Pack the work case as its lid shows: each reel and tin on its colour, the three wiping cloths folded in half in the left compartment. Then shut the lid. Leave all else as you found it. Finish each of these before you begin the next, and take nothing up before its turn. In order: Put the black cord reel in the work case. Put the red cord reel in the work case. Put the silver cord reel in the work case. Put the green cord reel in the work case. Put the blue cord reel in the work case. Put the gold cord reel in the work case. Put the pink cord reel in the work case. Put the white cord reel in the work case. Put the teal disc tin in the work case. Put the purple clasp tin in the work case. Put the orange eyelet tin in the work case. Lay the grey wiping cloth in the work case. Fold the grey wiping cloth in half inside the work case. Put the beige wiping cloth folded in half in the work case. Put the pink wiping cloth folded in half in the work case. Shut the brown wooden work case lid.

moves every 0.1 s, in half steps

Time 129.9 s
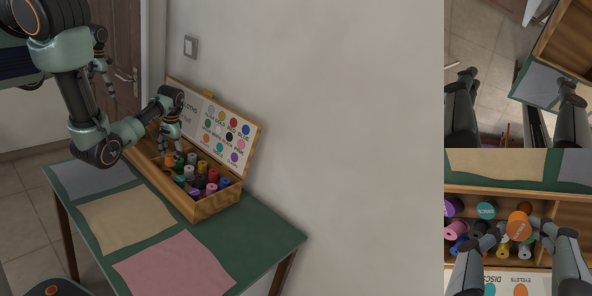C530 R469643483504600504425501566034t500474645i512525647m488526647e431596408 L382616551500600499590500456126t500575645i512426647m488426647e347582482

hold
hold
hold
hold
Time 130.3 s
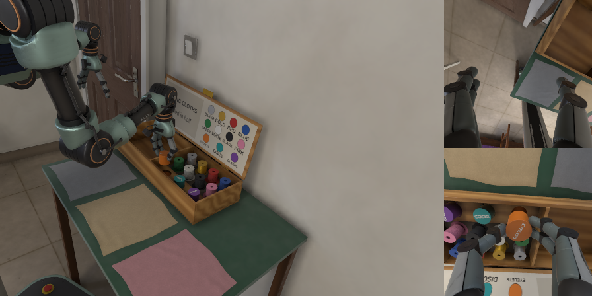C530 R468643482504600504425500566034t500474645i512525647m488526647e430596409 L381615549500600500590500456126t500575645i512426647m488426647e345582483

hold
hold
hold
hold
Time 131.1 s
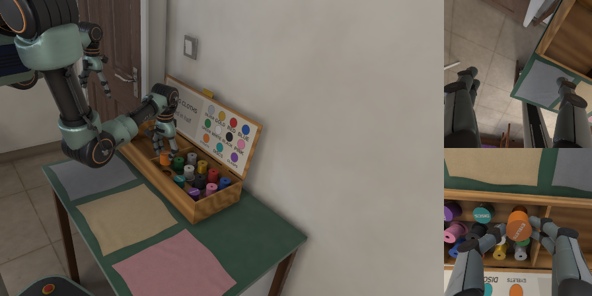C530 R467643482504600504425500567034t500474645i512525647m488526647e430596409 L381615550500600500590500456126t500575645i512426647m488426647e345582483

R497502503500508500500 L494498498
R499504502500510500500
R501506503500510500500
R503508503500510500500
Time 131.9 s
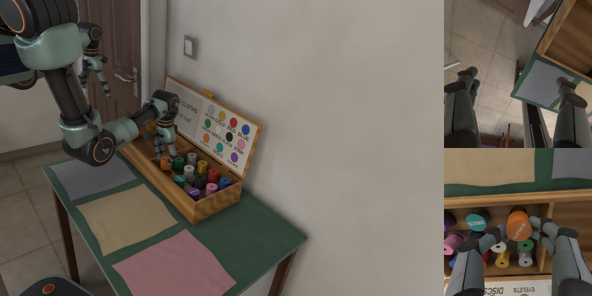C530 R468650484504600504434500575034t500474645i512525647m488526647e430595410 L380615550500600500590500456126t500575645i512426647m488426647e345582483

R498526499
R499516497
R501508498
R499504497
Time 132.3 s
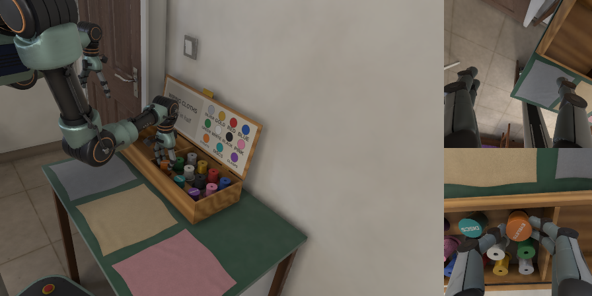C530 R468654484504600504433500575034t500474645i512525647m488526647e430595410 L380615550500600500590500456126t500575645i512426647m488426647e345582483

R498500499
R498500499
hold
hold
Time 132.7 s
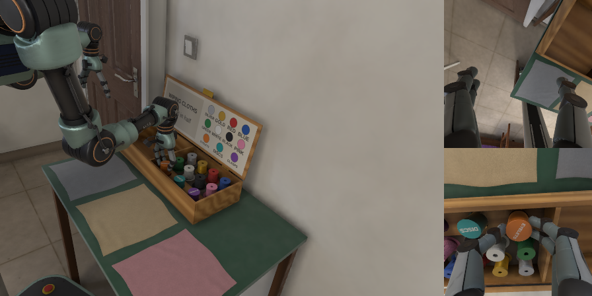C530 R468655484504600504433500575034t500474645i512525647m488526647e430595410 L380615550500600500590500456126t500575645i512426647m488426647e345582483

hold
hold
hold
R498496499
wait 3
R498500499
R500502500
R501504498
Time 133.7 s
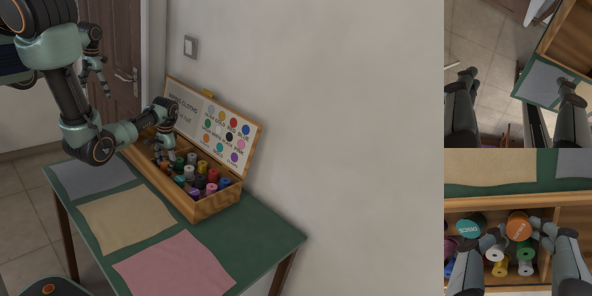C530 R468655484504600504433500575034t500474645i512525647m488526647e430595410 L380615550500600500590500456126t500575645i512426647m488426647e345582483

R501506498
R499506497
R499504497
R499506497
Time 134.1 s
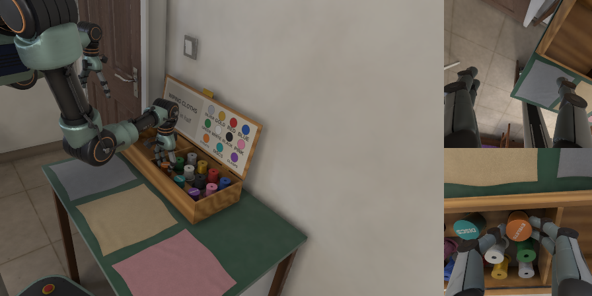C530 R468657484504600504433500575034t500474645i512525647m488526647e430595410 L380615550500600500590500456126t500575645i512426647m488426647e345582483

R498506499
R498504499
R498504499
hold
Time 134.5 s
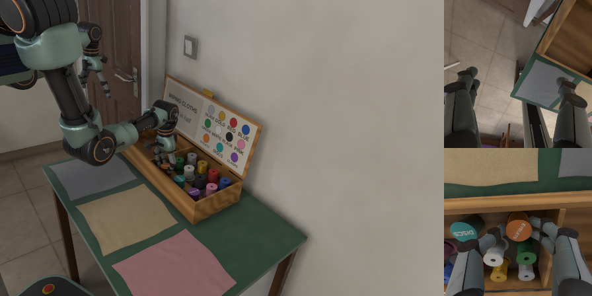C530 R468658484504600504433500575034t500474645i512525647m488526647e430595410 L380615550500600500590500456126t500575645i512426647m488426647e345582483

R499500497
hold
hold
Rt500505499i500495499m500495499
Rt500501500i500499500m500499500
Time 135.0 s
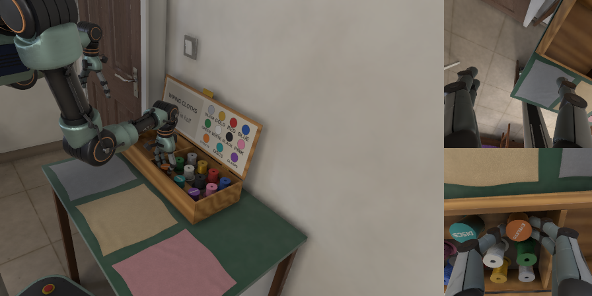C530 R468659484504600504433500575035t500474645i512525647m488526647e430595410 L380615550500600500590500456126t500575645i512426647m488426647e345582483

Rt500499500i500502500m500502500
Rt500498500i500503500m500503500
Rt500496500i500504500m500504500
Rt500495500i500505500m500505500
hold
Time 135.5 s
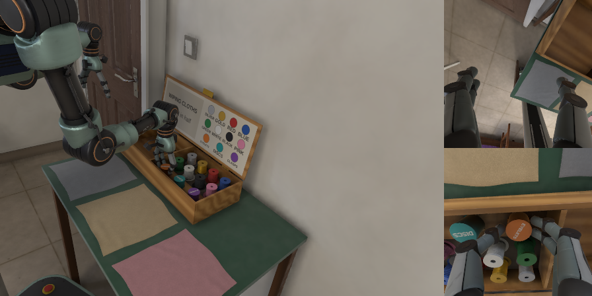C530 R468659484504600504433500575043t500469646i512529647m488530647e430595410 L380615550500600500590500456126t500575645i512426647m488426647e345582483

hold
hold
R498500499
Ri500501500
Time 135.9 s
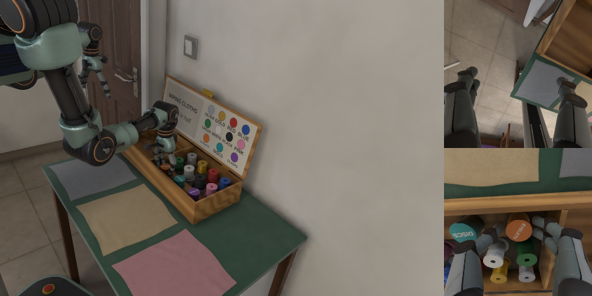C530 R468659484504600504433500575047t500467646i512531647m488532647e430595410 L380615550500600500590500456126t500575645i512426647m488426647e345582483

R498498499
Ri500502500
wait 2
R498488499 L501500498500504500500t500492500i500509500m500509500
R498478499m500501499 L503502499500510500500t500488500i500512500m500512500
R498466499i500502500 L506504500500516500500t500489500i500511500m500511500
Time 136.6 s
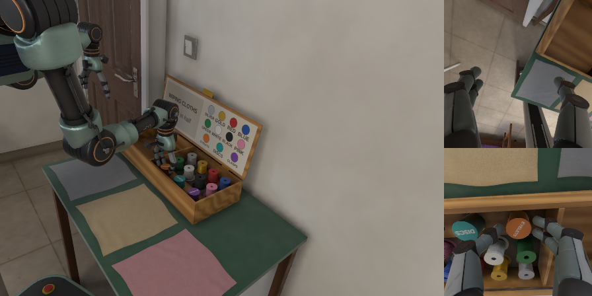C530 R468657484504600504433500575048t500467646i512532647m488532647e430595410 L381616550500600500588500453117t500568646i512434647m488434647e345582483

R498456499i500501500 L511508500500520500500t500491500i500511500m500511500
R497448503i500499500 L515510499500526500500t500493500i500511500m500511500
R496450509500502500500i500499500m500500501 L515512499500530500500t500494500i500511500m500511500
R494462517500512500500 L515512499501532498500t500494500i500511500m500511500
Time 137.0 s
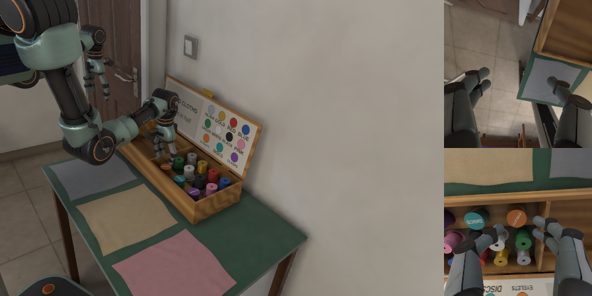C530 R467647485504600504434500575048t500467646i512533647m488533646e430595412 L384618550499600499578500437094t500558646i512447647m488447647e347581483

R492478521499522502500 L516512502501532498500t500494500i500511500m500511500
R489488528499526502500m500499500 L516512502500532500500t500493500i500511500m500511500
R487490536499528502500 L517512500502532501500t500492500i500510500m500510500
R485490541499530502500 L517512500502532501500t500491500i500505500m500505500
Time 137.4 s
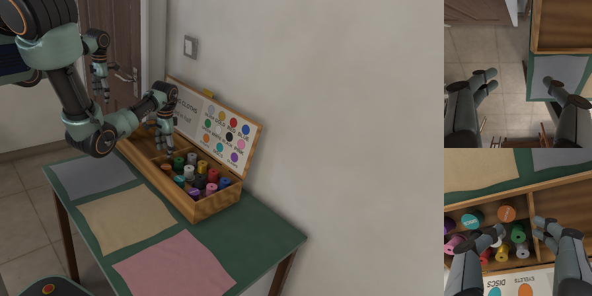C530 R465644492503600503449499586048t500467646i512532647m488532647e429593418 L388621551500600500560500420073t500550646i512459647m488459647e349580483

R485488539500532500500 L517512500501532498500t500491500i500504500m500504500
R483488539500530500500 L517512500501532498500t500491500
R483488539499530502500 L515512499500532500500t500500499i500504499m500504499
R485490539499530502500 L515510499500530500500t500491498i500510498m500510498
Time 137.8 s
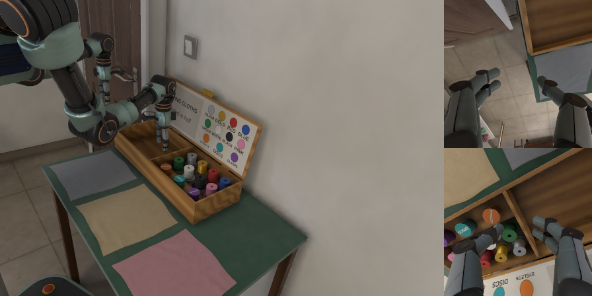C530 R462642499503600501467500594048t500467646i512532647m488532647e427590427 L391624551500600500542500409061t500541646i512463647m488463647e351578483

R487490540502530501500 L517510500500532500500t500497500i500502500m500502500
R485488539502530501500 L517512500500532500500t500489499i500505500m500505500
R485488539499530502500 L517512500500532500500t500501501i500495501m500495501
R485488539499530502500 L517512500501530498500t500502500
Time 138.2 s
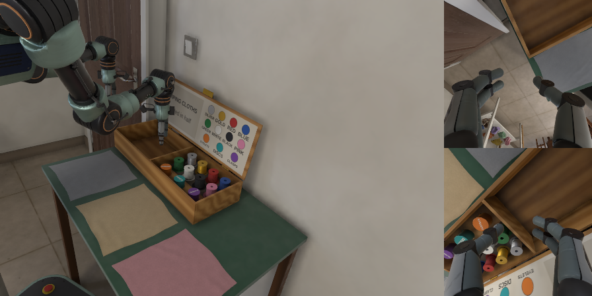C530 R459640510502600500492500600048t500467646i512532647m488532647e427585435 L395627552499600500516500401048t500534645i512468646m488468646e353576484

R485488539502530501500 L517512500501532498500
R486490537502530501500 L517512500500532500500
R485488539500530500500 L517510500500532500500
R486488537499530502500 L517510500501532498500i500499500m500499500
